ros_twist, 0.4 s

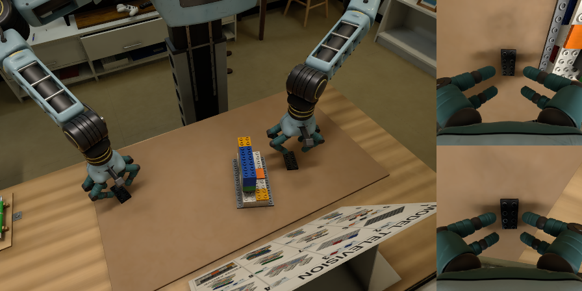R 371 -406 35, 0 0 -100, 33 -94 0, 34, tips 19 -25 109, 19 25 109, -19 25 109, -19 -24 109. L 470 66 65, 0 0 -100, -31 -95 0, 36, tips 19 26 111, 19 -26 111, -19 -26 111, -19 27 111. Base. Camera 879 -294 682, -62 22 -75, 39 92 -5

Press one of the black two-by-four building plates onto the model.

right_twist: {linear: {x: 0.000, y: -0.001, z: 0.000}, angular: {x: 0.00, y: 0.00, z: 0.00}}
right_gripper: {position: 0.034}
right_thumb: {thumb_x: 0.000, thumb_y: 0.000, thumb_z: 0.000}
right_index: {index_x: 0.000, index_y: 0.000, index_z: 0.000}
right_middle: {middle_x: 0.000, middle_y: 0.000, middle_z: 0.000}
right_ring: {ring_x: 0.000, ring_y: 0.000, ring_z: 0.000}
left_twist: {linear: {x: 0.001, y: -0.001, z: -0.035}, angular: {x: 0.00, y: 0.00, z: 0.00}}
left_gripper: {position: 0.036}
left_thumb: {thumb_x: 0.000, thumb_y: 0.000, thumb_z: 0.000}
left_index: {index_x: 0.000, index_y: 0.000, index_z: 0.000}
left_middle: {middle_x: 0.000, middle_y: 0.000, middle_z: 0.000}
left_ring: {ring_x: 0.000, ring_y: 0.000, ring_z: 0.000}
cmd_vel: {linear: {x: 0.000, y: 0.000}, angular: {z: 0.000}}
